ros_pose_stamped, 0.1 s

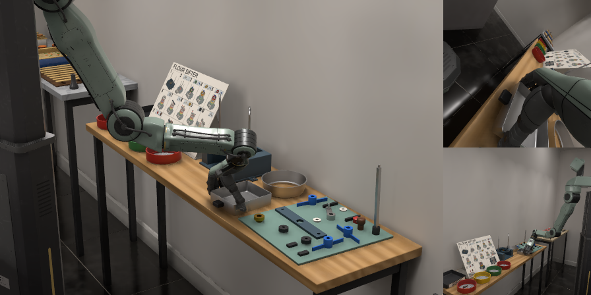R 459 -285 28, 20 -6 -98, 30 95 0, 115, tips 19 -23 143, 27 134 145, 5 129 148, -16 129 144. Base. Camera -1207 -1512 966, 75 56 -35, 60 -80 0
pose: {position: {x: 0.4591, y: -0.2848, z: 0.0283}, orientation: {x: 0.153, y: 0.983, z: -0.014, w: 0.105}}
gripper: {position: 0.1152}
thumb: {thumb_x: 0.0190, thumb_y: -0.0229, thumb_z: 0.1427}
index: {index_x: 0.0272, index_y: 0.1341, index_z: 0.1450}
middle: {middle_x: 0.0051, middle_y: 0.1286, middle_z: 0.1485}
ring: {ring_x: -0.0162, ring_y: 0.1293, ring_z: 0.1436}
base: {forward: 0.0000, left: 0.0000, turn_left: 0.000}

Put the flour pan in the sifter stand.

pose: {position: {x: 0.4591, y: -0.2858, z: 0.0269}, orientation: {x: 0.153, y: 0.983, z: -0.016, w: 0.105}}
thumb: {thumb_x: 0.0190, thumb_y: -0.0169, thumb_z: 0.1437}
index: {index_x: 0.0272, index_y: 0.1241, index_z: 0.1490}
middle: {middle_x: 0.0051, middle_y: 0.1286, middle_z: 0.1475}
ring: {ring_x: -0.0162, ring_y: 0.1243, ring_z: 0.1456}
